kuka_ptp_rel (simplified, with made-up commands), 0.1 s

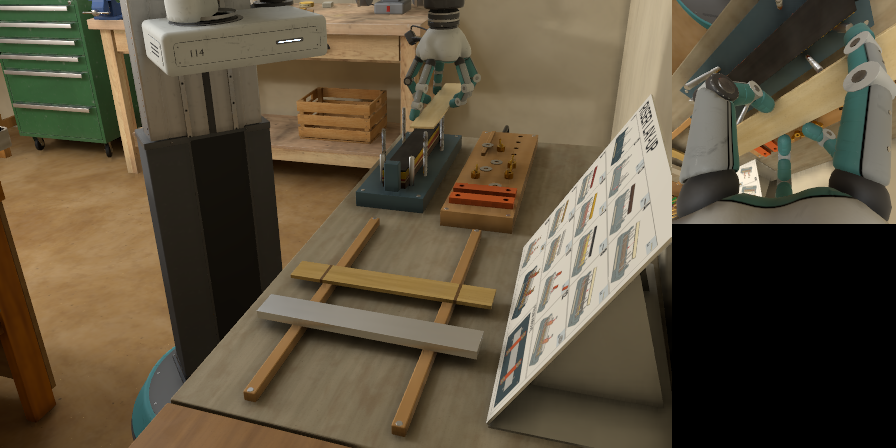R joints -58 29 118 0 33 15, 305 396 122, 1 1 -100, 72 69 1, 46, tips 0 -31 133, 94 -33 142, 18 26 133, -18 26 133, -94 -33 143. Torso joints 815. Camera 1382 -328 491, -82 37 -44, 43 90 -5

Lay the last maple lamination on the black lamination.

PTP_REL {A1 -0.03, A2 -0.65, A3 2.38, A4 0.40, A5 -1.72, A6 -0.56}
GRIP(30.8)
